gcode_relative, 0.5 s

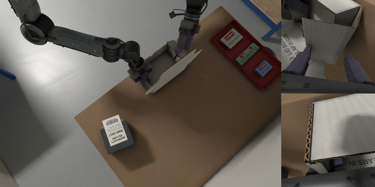R 541 -105 22, 50 -1 -86, 1 100 -1, 14. L 529 123 96, 49 -61 -62, 2 72 -69, 72. Base. Camera 730 -296 939, -18 15 -97, 63 78 0

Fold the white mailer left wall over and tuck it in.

T1 G91 G1 X0.0 Y0.0 Z0.0 A0.0 B0.0 C0.0 S11.4
T2 G91 G1 X1.4 Y-25.0 Z-8.1 A1.8 B-0.8 C0.9 S72.0
